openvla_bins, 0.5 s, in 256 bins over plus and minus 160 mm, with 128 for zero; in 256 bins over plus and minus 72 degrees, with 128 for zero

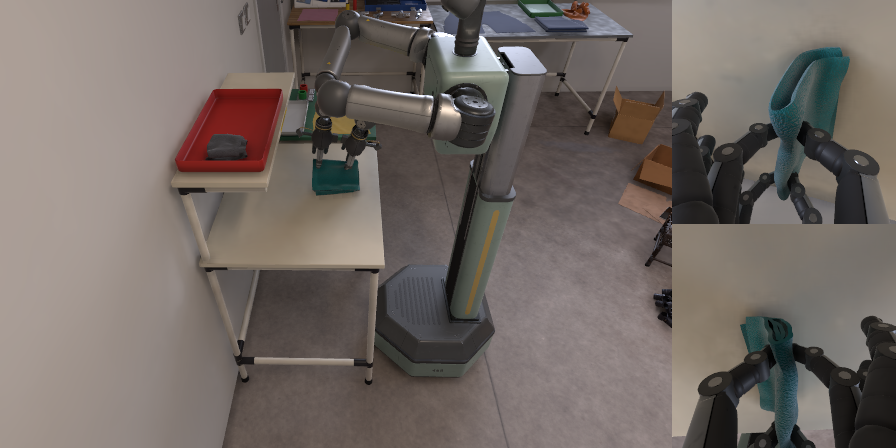R -66 -235 1654, -13 73 67, 2 -68 74, 4, tips 0 -12 144, 23 78 145, 0 9 146, -23 84 143. L 44 -233 1651, -24 53 81, -10 82 -56, 5, tips 0 18 143, 23 -77 145, 0 -5 146, -23 -77 145. Base. Camera 1039, -2 -74 -67

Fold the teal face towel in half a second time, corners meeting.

127 101 92 149 131 130 0 128 128 128 128 128 128 128 128 128 128 128 128 127 101 92 149 133 131 0 128 128 128 128 128 128 128 128 128 128 128 128 128 128 128
